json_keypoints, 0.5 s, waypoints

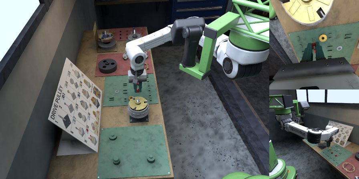R 765 141 78, 1 0 -100, 64 77 1, 15. Base. Camera 109 757 914, 54 -49 -68, -70 -72 -4
{"arm": {"points": [764.0, 141.0, 198.0, 753.4, 127.8, 77.9, 775.9, 154.9, 78.1]}, "base": [0.0, 0.0, 0.000]}

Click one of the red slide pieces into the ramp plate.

{"arm": {"points": [724.3, 203.8, 258.7, 721.0, 189.8, 138.7, 728.0, 217.5, 138.7]}}
